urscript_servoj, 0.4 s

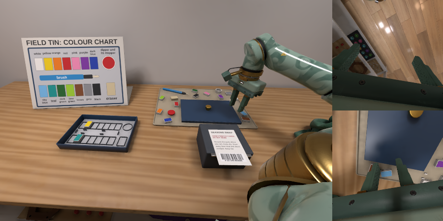R joints 117 113 -83 112 -135 130 -115, 321 -574 56, 1 0 -100, 92 -40 1, 34. L joints 149 82 -102 144 163 -128 110, 337 308 105, -2 0 -100, 0 100 0, 110. Torso joints 146. Base. Head -46 37. Camera 220 -63 369, 55 -57 -61, -72 -69 0
servoj([2.0357, 1.9756, -1.4479, 1.9600, -2.3522, 2.2716, -1.9999]) # right
rq_move(177) # right
servoj([2.6024, 1.4321, -1.7838, 2.5053, 2.8409, -2.2348, 1.9148]) # left
rq_move(0) # left
set_torso([0.146])
set_base([0.000, 0.000, 0.0000])
set_head([-0.8075, 0.6543])

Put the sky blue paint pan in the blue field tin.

servoj([2.0027, 2.0498, -1.4431, 1.8862, -2.3547, 2.2344, -2.0348]) # right
servoj([2.6058, 1.4317, -1.7825, 2.5050, 2.8460, -2.2380, 1.9180]) # left
set_base([0.000, 0.000, 0.0003])
